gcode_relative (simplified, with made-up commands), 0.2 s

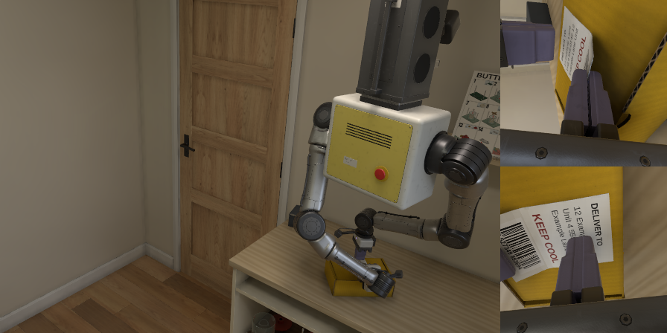R 198 125 109, 0 0 -100, 61 79 0, 0. L 142 59 94, 57 73 -39, -24 -31 -92, 0. Base. Camera -1137 -660 1076, 62 69 -38, 76 -65 6

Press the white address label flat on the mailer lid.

T1 G91 G1 X-1.6 Y1.6 Z-12.1 A0.0 B0.0 C0.0 S0.3
T2 G91 G1 X-0.6 Y-0.3 Z-1.2 A-1.0 B0.7 C0.0 S0.0
